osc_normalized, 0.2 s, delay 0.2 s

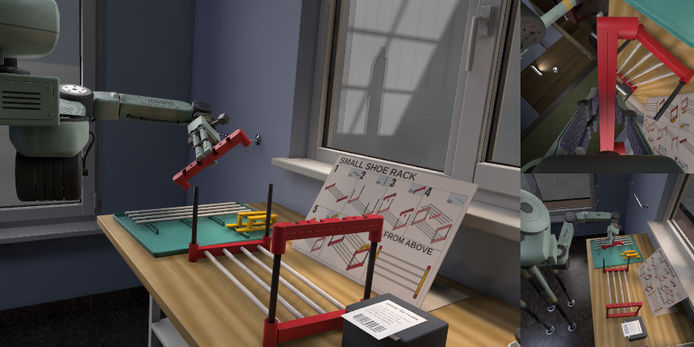R 612 101 1040, -33 -86 -38, 75 1 -66, 23. Base. Camera 94 -875 1200, 57 81 -18, 82 -56 7

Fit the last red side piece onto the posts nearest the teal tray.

[0.027, -0.081, 0.024, -0.054, 0.198, 0.104, 0.99, 0.000, 0.000, 0.000]
